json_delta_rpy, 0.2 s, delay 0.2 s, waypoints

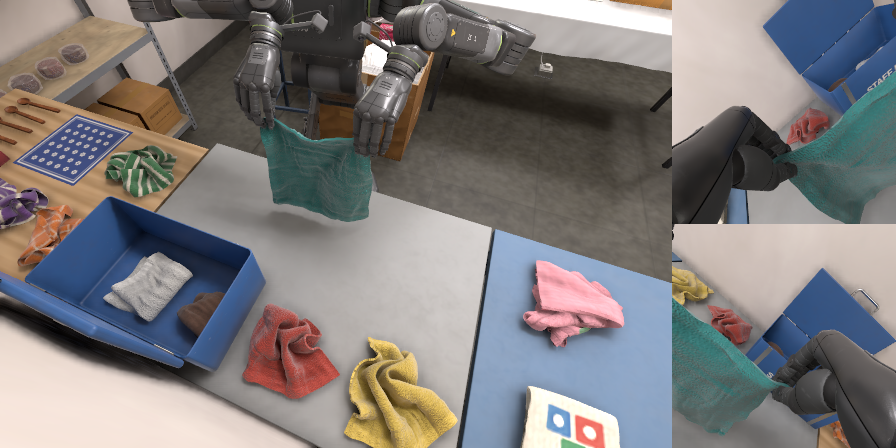R 527 24 1080, 26 1 -97, 97 2 26, 0, tips 13 40 125, 21 52 126, 4 53 127, -13 48 121, -28 49 110. L 559 231 1080, 24 -8 -97, -92 31 -26, 0, tips 15 -39 125, 20 -53 126, 3 -51 126, -12 -47 122, -27 -48 110. Base. Camera 1020 290 1514, -53 -13 -84, -23 97 0

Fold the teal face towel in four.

{"right": {"position": {"x": -1.9, "y": -5.3, "z": 1.0}, "thumb": {"thumb_x": 3.7, "thumb_y": 19.6, "thumb_z": -7.2}, "index": {"index_x": -1.3, "index_y": -14.1, "index_z": -5.7}, "middle": {"middle_x": 0.4, "middle_y": -8.3, "middle_z": -3.7}, "ring": {"ring_x": 0.0, "ring_y": -0.2, "ring_z": -0.1}, "little": {"little_x": 0.1, "little_y": 0.9, "little_z": 0.0}}, "left": {"position": {"x": -1.9, "y": -5.3, "z": 2.1}, "thumb": {"thumb_x": 2.4, "thumb_y": -21.7, "thumb_z": -7.9}, "index": {"index_x": -0.8, "index_y": 13.1, "index_z": -5.1}, "middle": {"middle_x": 0.9, "middle_y": 6.0, "middle_z": -4.0}, "ring": {"ring_x": 0.0, "ring_y": -0.5, "ring_z": 0.0}, "little": {"little_x": 0.1, "little_y": -0.8, "little_z": 0.0}}, "base": {"forward": 8.8, "left": 17.9, "turn_left": -0.2}}
